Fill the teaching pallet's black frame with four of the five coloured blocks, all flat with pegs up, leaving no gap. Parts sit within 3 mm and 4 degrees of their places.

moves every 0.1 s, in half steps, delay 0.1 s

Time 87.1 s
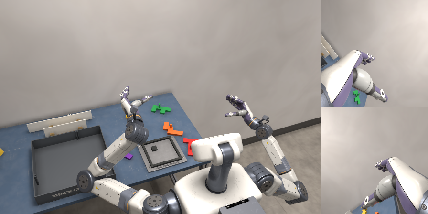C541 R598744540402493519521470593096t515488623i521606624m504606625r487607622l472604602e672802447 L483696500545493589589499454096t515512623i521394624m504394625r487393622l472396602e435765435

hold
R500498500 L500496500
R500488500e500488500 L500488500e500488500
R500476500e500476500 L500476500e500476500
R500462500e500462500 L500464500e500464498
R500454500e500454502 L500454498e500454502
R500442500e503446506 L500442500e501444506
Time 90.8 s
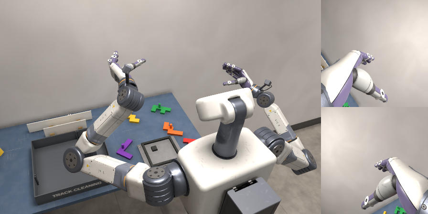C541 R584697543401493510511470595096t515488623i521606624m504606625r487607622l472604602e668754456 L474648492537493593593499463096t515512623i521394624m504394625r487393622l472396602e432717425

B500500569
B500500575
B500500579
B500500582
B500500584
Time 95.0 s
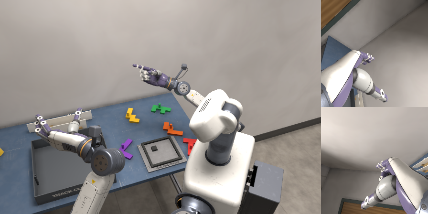C541 R487686535435436459433522571072t515488623i515606624m506544574r490540567l479539560e599754510 L431648409467493594595499533096t515512623i521394624m504394625r487393622l472396602e444717330

R530496596396474533500
R533508606389474538500
R534520610386472543500
R534534610385472547500
R534548612381472552500
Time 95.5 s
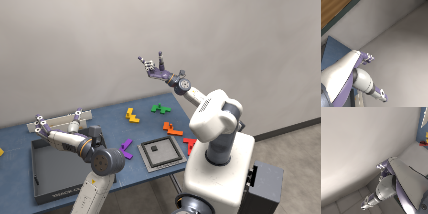C541 R495685561462410520412542522072t515488623i515606624m506544574r490540567l479539560e600753510 L431648409467493594595499533096t515512623i521394624m504394625r487393622l472396602e444717330

R534560608380474556500
R533572602381476560500e503494504
R531582594380478564500e505494503
R527588582382480568500e505494503
R525594571383484572500e500496502
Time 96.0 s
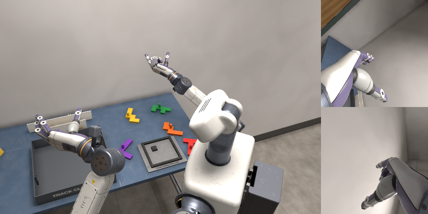C541 R504701589484455588402493479072t515488623i515606624m506544574r490540567l479539560e600753510 L431648409467493594595499533096t515512623i521394624m504394625r487393622l472396602e444717330

R523596559385488574500e500496502
R519596547388494575500e500498502
R517594538392498576500e500498502
R513588528398502575500e500498502
R512582520399506573500e502498502
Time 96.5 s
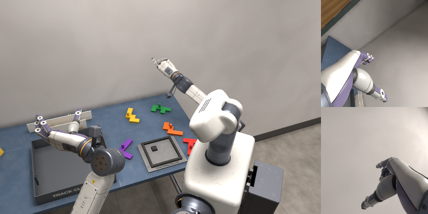C541 R509727603478536591430429510072t515488623i515606624m506544574r490540567l479539560e600752511 L431648409467493594595499533096t515512623i521394624m504394625r487393622l472396602e444717330

R510576512405510570500e500498502
R509568506410512567500e500498502
R509560503418514562500e502498500
R506554501423516559500e500498502
R506548499428518552500e500498502
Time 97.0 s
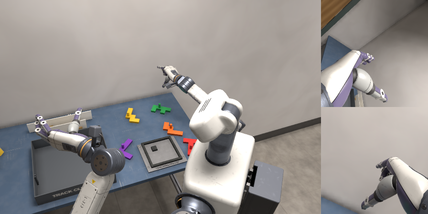C541 R510747605449571549477434571072t515488623i515606624m506544574r490540567l479539560e600752511 L431648409467493594595499533096t515512623i521394624m504394625r487393622l472396602e444717330

R504540497435518546500e500498502
R504532497442516541500e500498502
R503528495450516536500e500498502
R503524495457514530500e500498500
R503520495465512522500e500498500
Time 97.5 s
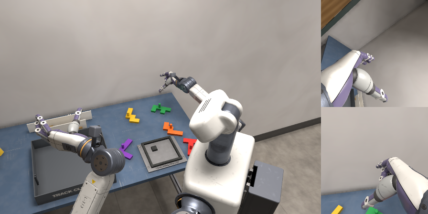C541 R511756603427565521507477597072t515488623i515606624m506544574r490540567l479539560e600752511 L431648409467493594595499533096t515512623i521394624m504394625r487393622l472396602e444717330

R502514498475508517500e500498502
R502510500482506511500e500498502
R502506500489504506500
R502502500494502503500
hold
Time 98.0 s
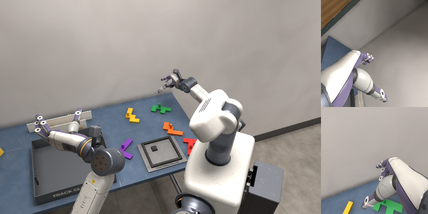C541 R511759602419557513516500599072t515488623i515606624m506544574r490540567l479539560e600751511 L431648409467493594595499533096t515512623i521394624m504394625r487393622l472396602e444717330

hold
R498504500t500501500i500499500
R498522500t500512502i500489502
R500544500t500512501i500487501
R500572500t500514501i500485501
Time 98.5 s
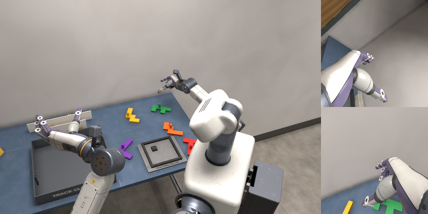C541 R511762602419557513516500599061t515495624i515598625m506544574r490540567l479539560e600752511 L431648409467493594595499533096t515512623i521394624m504394625r487393622l472396602e444717330

R500590502t500511500i500488500
R500600500t500511500i500488500
R500594500502500500500t500512500i500489500
R500576500t500511500i500488500
R500554500t500509500i500495500
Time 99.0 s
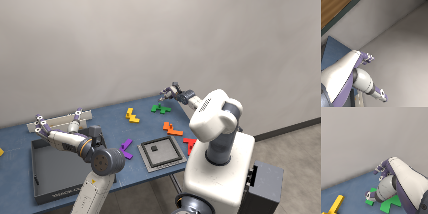C541 R511783602419557513516500599032t515514625i515578626m506544574r490540567l479539560e597758507 L431648409467493594595499533096t515512623i521394624m504394625r487393622l472396602e444717330

R502528500500500500500t500507500i500495500
Rt500505499i500491499m500500499r500500499l500500499
Rt500503500i500498500m501500500l500501500
Rt501509498i501491498m500500499r500500499l500500499
Rt499500500i500503500m500500501l500500501
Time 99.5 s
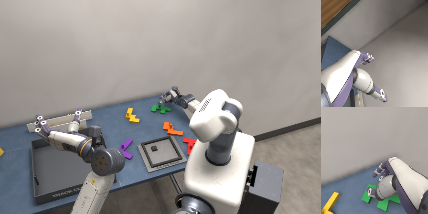C541 R511788602419557513515500599018t515523624i516569625m507544574r490540566l479539559e596760505 L431648409467493594595499533096t515512623i521394624m504394625r487393622l472396602e444717330

R498508500t499503500i499498500
R500526500t500501500m499500500l501500500e498500502
R500540500t500502500m499500500l501500500
R502544500t500503500i500498500m500500499l500500499
R500534500t500499500i500501500m501500500l499500500
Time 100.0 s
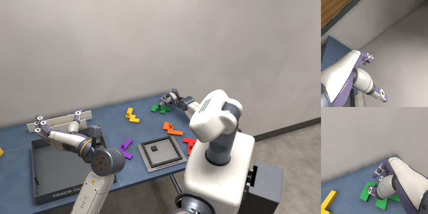C541 R511793602419557513515500599013t515527624i515566625m506543574r490540566l479539560e596760506 L431648409467493594595499533096t515512623i521394624m504394625r487393622l472396602e444717330

Rt500503499i500496499l500500499
Rt500499500i500501500m500500501r500500501l501500500
Rt500503500i500497500m499500500r500501500
Rt500502501i500498501m500500501l500500501
Rt500503501
Rt500503500i500496500
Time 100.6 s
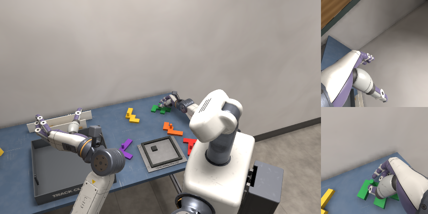C541 R511796602419557513516500599009t515530624i515564625m506543574r490541566l479539559e595760505 L431648409467493594595499533096t515512623i521394624m504394625r487393622l472396602e444717330

Rt500505500i501494500r500500501
Rt500505500
Rt500504500i501495500
Rt500503499i500496499m500500499r500500499l500500499
Rt501506497i501493497m500500497r500500497l501500497
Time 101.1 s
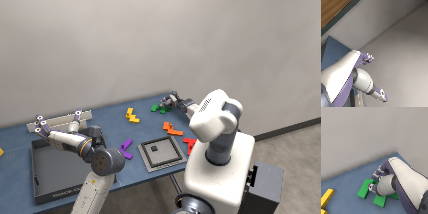C541 R511796602419557513516500599003t515534625i516559626m507543575r490541566l478539560e595760505 L431648409467493594595499533096t515512623i521394624m504394625r487393622l472396602e444717330

R500492500
R500476500t500509498i501492498m500500497r500500497l501500497
R500460500m500500497r500500497
R500450500m500500497r500500497l500500498
R500450500t502508498m500500497r500500497l500501498
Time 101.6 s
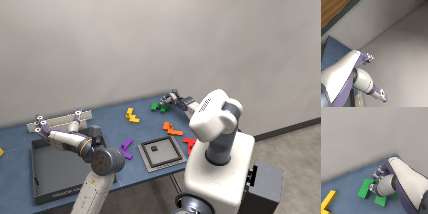C541 R511792602419558513516500599002t514534624i516558626m507543570r490540562l479539556e596760505 L431648409467493594595499533096t515512623i521394624m504394625r487393622l472396602e444717330

R498454500
R500470500m500500497r500501498l500501498
R500486500
hold
hold
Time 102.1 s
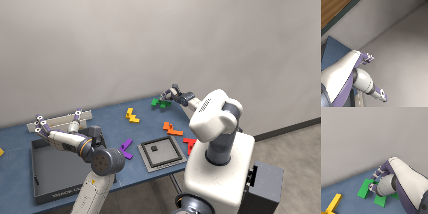C541 R511784602419558513516500599002t515534625i516558626m507544566r490541559l479540553e597759506 L431648409467493594595499533096t515512623i521394624m504394625r487393622l472396602e444717330

R497486484500496500500
R496474466500492500500
R492474434500486498500
R490484408498480498500e550496473
R486494391498476498500e555494468
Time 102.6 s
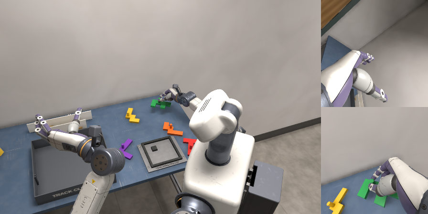C541 R510780594419558508509500600002t515534625i516558626m507544566r490541558l479540553e601758504 L431648409467493594595499533096t515512623i521394624m504394625r487393622l472396602e444717330

R486496389498476500500e553492468
R486502389498474498500
R484500389498472498500
R484500389500470498500
R484500389498472498500
